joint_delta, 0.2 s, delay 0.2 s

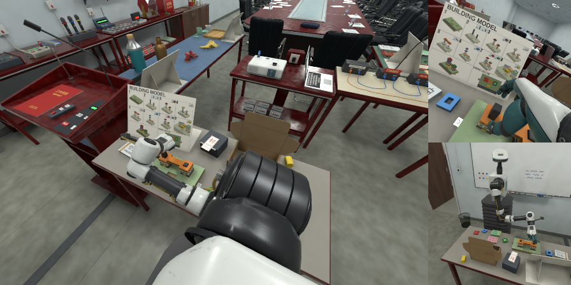R joints 9 11 98 -32 -89 87, 452 -409 137, 28 -10 -95, 4 -99 12, 62, tips 15 8 124, 24 85 125, 7 85 125, -10 41 65, -21 39 59. Torso joints 426. Base. Head -65 48. Camera 26 -73 729, 28 -60 -74, -90 -43 0

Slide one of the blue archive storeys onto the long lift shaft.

R621476265460656530501t500500500i500500500m500500500r500500500l500501499
